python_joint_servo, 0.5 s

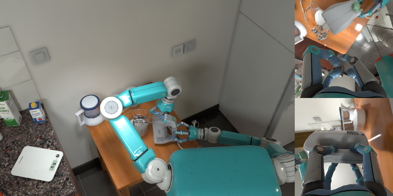R joints 47 19 -66 86 -24 12 -58, 427 145 117, 16 99 0, -77 12 -63, 44, tips 0 -29 122, 28 0 122, 0 28 122, -30 0 123. L joints 114 64 -81 115 -63 103 -11, 370 227 336, -2 24 -97, 10 -96 -25, 6, tips 0 0 123, 19 0 91, 0 -19 91, -19 0 91. Torso joints 393. Base. Camera -574 288 1561, 66 0 -75, -4 -100 -3
right.servo_j([0.816, 0.333, -1.146, 1.499, -0.419, 0.216, -1.011])
right.gripper.move(0.044)
right.move_thumb(0.000, -0.029, 0.122)
right.move_index(0.028, 0.000, 0.122)
right.move_middle(0.000, 0.028, 0.122)
right.move_ring(-0.030, 0.000, 0.123)
left.servo_j([1.988, 1.119, -1.415, 1.999, -1.106, 1.799, -0.185])
left.gripper.move(0.006)
left.move_thumb(0.000, 0.000, 0.123)
left.move_index(0.019, 0.000, 0.091)
left.move_middle(0.000, -0.019, 0.091)
left.move_ring(-0.019, 0.000, 0.091)
torso.move(0.393)
base.move(0.000, 0.000, 0.000)

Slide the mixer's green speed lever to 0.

right.servo_j([0.639, 0.169, -1.000, 1.361, -0.536, 0.231, -1.232])
right.gripper.move(0.029)
right.move_thumb(0.000, 0.000, 0.107)
right.move_index(-0.012, 0.002, 0.095)
right.move_middle(0.002, -0.013, 0.094)
right.move_ring(0.012, 0.002, 0.092)
left.servo_j([1.988, 1.120, -1.414, 2.001, -1.106, 1.798, -0.183])
